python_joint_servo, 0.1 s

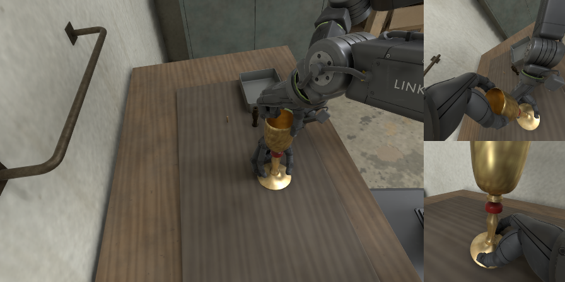R joints 67 27 -98 90 -154 25 -81, 549 46 768, -3 59 -80, 98 18 9, 49, tips 21 9 104, 20 67 105, 8 75 104, -9 35 49, -18 34 45. L joints 110 33 -117 99 96 -37 13, 548 49 934, 0 2 -100, -63 78 2, 50, tips 12 -7 104, 20 -69 105, 5 -70 105, -8 -35 48, -18 -35 43. Torso joints 651. Camera 625 433 1316, 11 -66 -74, -99 -5 -10
right.servo_j([1.170, 0.480, -1.718, 1.563, -2.683, 0.445, -1.420])
right.gripper.move(0.049)
right.move_thumb(0.021, 0.009, 0.104)
right.move_index(0.020, 0.067, 0.105)
right.move_middle(0.008, 0.075, 0.104)
right.move_ring(-0.009, 0.035, 0.049)
right.move_little(-0.018, 0.034, 0.045)
left.servo_j([1.925, 0.574, -2.044, 1.720, 1.675, -0.649, 0.235])
left.gripper.move(0.050)
left.move_thumb(0.012, -0.007, 0.104)
left.move_index(0.020, -0.069, 0.105)
left.move_middle(0.005, -0.070, 0.105)
left.move_ring(-0.008, -0.035, 0.048)
left.move_little(-0.018, -0.035, 0.043)
torso.move(0.651)

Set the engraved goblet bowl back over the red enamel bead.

right.servo_j([1.158, 0.463, -1.726, 1.535, -2.684, 0.441, -1.422])
right.gripper.move(0.034)
right.move_thumb(0.014, 0.020, 0.103)
right.move_index(0.020, 0.065, 0.105)
right.move_middle(0.005, 0.066, 0.104)
right.move_ring(-0.008, 0.036, 0.049)
right.move_little(-0.017, 0.034, 0.044)
left.servo_j([1.701, 0.574, -1.768, 1.474, 2.086, -0.928, -0.694])
left.gripper.move(0.035)
left.move_thumb(0.013, -0.022, 0.103)
left.move_index(0.019, -0.060, 0.105)
left.move_middle(0.006, -0.061, 0.104)
torso.move(0.650)
